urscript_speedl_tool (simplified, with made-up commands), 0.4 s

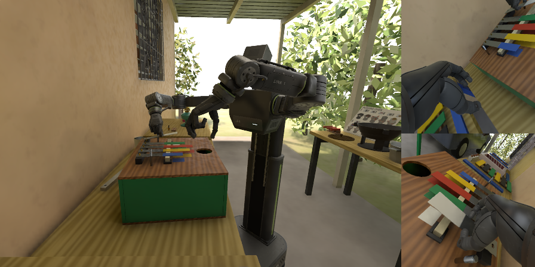R -188 258 921, 16 99 2, 13 -1 -99, 14, tips 14 20 91, 14 58 92, 5 36 56, -9 34 50, -18 34 45. L 10 144 543, 0 100 0, 99 0 -15, 41, tips 13 -12 104, 20 -66 105, 6 -65 105, -8 -34 55, -18 -32 50. Base. Camera 1318, 0 25 97, 100 -2 0

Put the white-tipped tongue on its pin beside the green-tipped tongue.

right: speedl(in_tool([0.007, 0.000, 0.011, 0.00, -0.04, 0.00]), a=5)
right: rq_move(253)
right: set_thumb([0.000, 0.000, 0.000])
right: set_index([0.000, 0.000, 0.000])
right: set_middle([0.000, 0.000, 0.000])
right: set_ring([0.000, 0.000, 0.000])
right: set_little([0.000, 0.000, 0.000])
left: speedl(in_tool([0.000, 0.000, 0.000, 0.00, 0.00, 0.00]), a=5)
left: rq_move(126)
left: set_thumb([0.000, 0.000, 0.000])
left: set_index([0.000, 0.000, 0.000])
left: set_middle([0.000, 0.000, 0.000])
left: set_ring([0.000, 0.000, 0.000])
left: set_little([0.000, 0.000, 0.000])
set_base([0.000, 0.000, 0.000])
